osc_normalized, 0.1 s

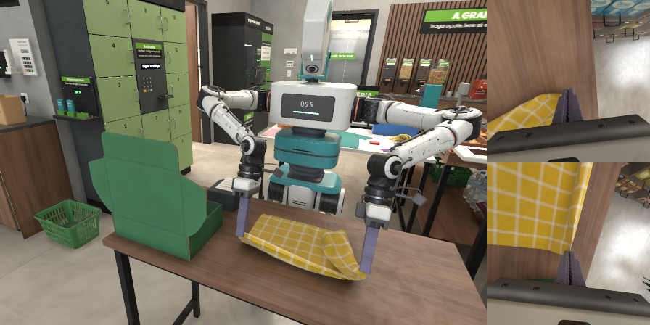R 586 -69 76, 31 1 -95, 95 9 31, 2. L 580 275 77, 32 0 -95, 95 2 32, 2. Base. Camera 1186 205 558, -85 -38 -36, -42 91 2

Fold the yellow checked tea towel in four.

[0.031, 0.003, -0.036, 0.002, -0.025, -0.001, 0.97, 0.033, 0.002, -0.035, 0.000, -0.026, 0.000, 0.96, 0.000, 0.000, 0.000]
